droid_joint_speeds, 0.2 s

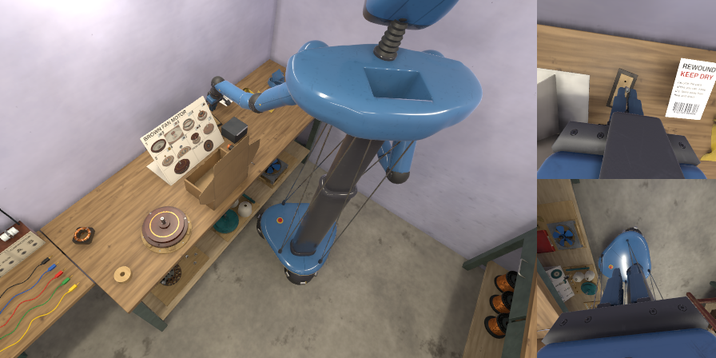R joints -9 -39 140 0 -101 -137, 200 -198 165, 0 0 -100, -56 -83 0, 17. L joints 42 35 46 -2 -68 6, 524 626 96, 16 18 -97, 75 -67 0, 8. Torso joints 824. Base. Camera -843 496 1380, 55 -12 -83, -5 -99 11

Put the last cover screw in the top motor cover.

[0.01, 0.00, 0.00, 0.00, 0.00, -0.01, 0.82, -0.04, -0.14, 0.37, 0.03, -0.18, -0.02, 1.00, 0.000, 0.000, 0.000, 0.00]
